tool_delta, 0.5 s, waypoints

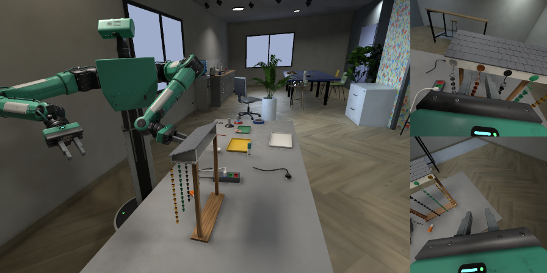R -456 286 650, 61 58 -54, -66 -1 -75, 32. L -92 333 845, 93 29 -24, -25 1 -97, 32. Base. Camera 1433, -2 35 94, 100 5 0

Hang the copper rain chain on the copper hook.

R500500500 L489497435500490500500 B500500500
